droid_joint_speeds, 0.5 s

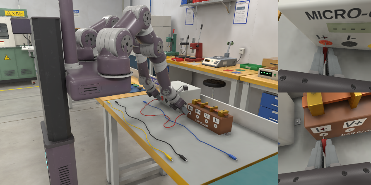R joints -27 57 66 31 -124 22 -32, 566 -11 53, 67 -1 -74, -2 -100 0, 11. L joints 7 63 42 64 -164 35 -33, 576 288 50, 66 24 -71, -1 -94 -34, 12. Torso joints 852. Base. Camera -217 -887 526, 45 84 -30, 88 -47 0

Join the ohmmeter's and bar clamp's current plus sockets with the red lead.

[0.04, 0.15, -0.18, -0.05, 0.05, -0.02, -0.09, 1.00, -0.02, 0.11, -0.10, -0.14, 0.05, -0.07, -0.04, 1.00, 0.000, -0.001, 0.000, 0.001]
